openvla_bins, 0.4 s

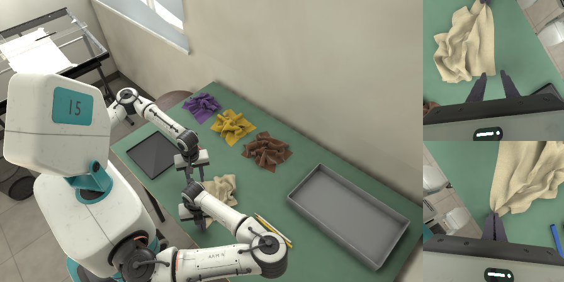R -36 333 1052, 8 65 76, 99 -14 1, 2. L -67 165 1155, 7 64 76, -98 19 -7, 41. Base. Camera 1025, -7 -65 -76

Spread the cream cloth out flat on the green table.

128 128 128 128 128 128 7 138 142 142 128 133 133 82 128 128 128
